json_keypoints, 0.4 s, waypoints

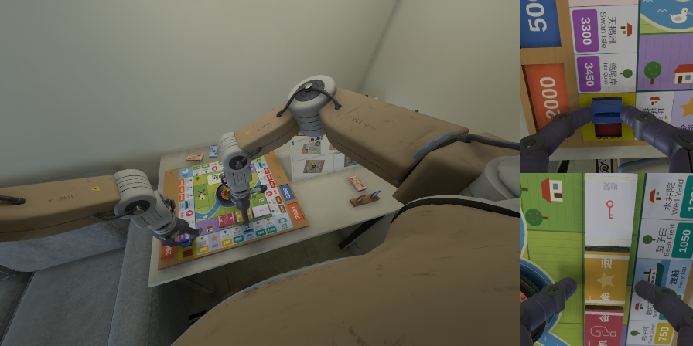R 370 -129 46, 0 1 -100, -97 22 0, 55, tips 0 -36 146, 0 35 146. L 374 89 42, 0 0 -100, -22 -97 0, 24, tips 0 21 145, 0 -20 146. Base. Camera 87 -38 640, 55 -31 -78, -49 -87 0
{"right": {"points": [370.0, -129.6, 166.3, 406.1, -137.1, 46.1, 333.1, -120.4, 46.5], "thumb": [0.0, -36.4, 145.9], "index": [0.0, 35.1, 146.4]}, "left": {"points": [374.4, 89.9, 162.3, 369.2, 67.9, 42.4, 379.1, 111.1, 42.2], "thumb": [0.0, 21.1, 145.3], "index": [0.0, -19.8, 146.3]}, "base": [0.0, 0.0, 0.000]}

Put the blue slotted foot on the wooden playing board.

{"right": {"points": [365.8, -173.4, 223.9, 401.1, -189.1, 103.7, 329.8, -157.3, 104.0], "thumb": [0.0, -38.0, 145.9], "index": [0.0, 37.5, 146.4]}, "left": {"points": [374.1, 90.3, 162.8, 370.7, 75.3, 42.8, 377.4, 104.4, 42.7], "thumb": [0.0, 11.4, 141.9], "index": [0.0, -4.7, 141.0]}}
